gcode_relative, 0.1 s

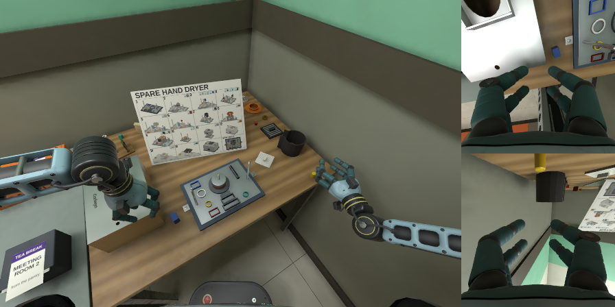R 501 -337 941, 98 14 -12, -14 99 -1, 37, tips 19 -27 131, 19 26 131, -19 26 131, -19 -26 131. L 321 240 981, -1 0 -100, 27 -96 0, 29, tips 19 23 131, 19 -22 131, -19 -23 131, -19 23 131. Base. Camera 129 0 1460, 63 1 -77, 1 -100 0

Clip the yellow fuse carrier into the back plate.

T1 G91 G1 X3.2 Y-0.1 Z-5.0 A-0.9 B6.9 C-0.6 S38.5
T2 G91 G1 X0.0 Y0.0 Z0.0 A0.0 B0.0 C0.0 S28.7
